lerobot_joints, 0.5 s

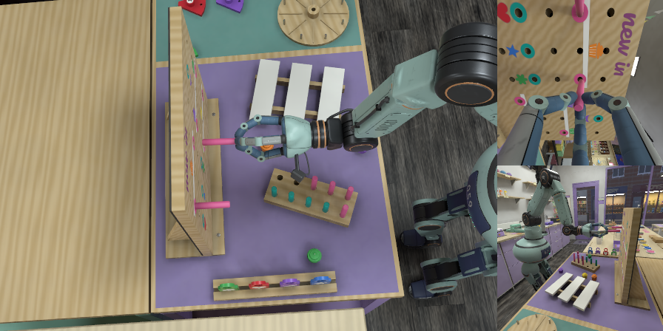R joints 16 36 123 -16 -75 36, 626 -116 301, 100 -1 -1, 0 -50 86, 7, tips 0 -13 144, 9 5 144, -9 6 144. Torso joints 302. Base. Camera 573 342 1368, 3 -35 -94, -100 6 -6
{"j1.pos": 16.1, "j2.pos": 35.8, "j3.pos": 122.7, "j4.pos": -16.2, "j5.pos": -74.9, "j6.pos": 36.1, "grip.pos": 5, "thumb_x.pos": 0.0, "thumb_y.pos": -13.3, "thumb_z.pos": 144.4, "index_x.pos": 9.2, "index_y.pos": 5.4, "index_z.pos": 143.8, "middle_x.pos": -9.2, "middle_y.pos": 5.5, "middle_z.pos": 143.8, "t1.pos": 301.7, "forward.pos": 0.0, "left.pos": 0.0, "turn_left.pos": 0.0}

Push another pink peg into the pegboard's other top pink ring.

{"j1.pos": 16.4, "j2.pos": 34.9, "j3.pos": 120.5, "j4.pos": -17.9, "j5.pos": -69.6, "j6.pos": 37.3, "grip.pos": 10, "thumb_x.pos": 0.0, "thumb_y.pos": 8.0, "thumb_z.pos": 130.9, "index_x.pos": -15.0, "index_y.pos": -10.2, "index_z.pos": 124.6, "middle_x.pos": 15.8, "middle_y.pos": -10.3, "middle_z.pos": 123.8, "t1.pos": 301.7, "forward.pos": 0.0, "left.pos": 0.0, "turn_left.pos": 0.0}
